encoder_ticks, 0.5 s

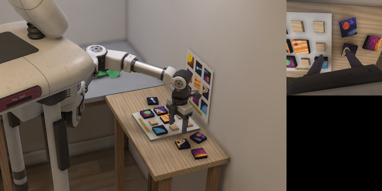R joints -40 96 95 106 86 84 -61, 720 -105 59, 0 1 -100, -8 -100 -1, 69. Torso joints 603. Camera -448 -1127 1126, 59 62 -51, 73 -68 2
1595,3142,3127,3249,3025,3008,1359,69,603

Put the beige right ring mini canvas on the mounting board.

1660,3127,3138,3269,3045,3000,1531,69,603
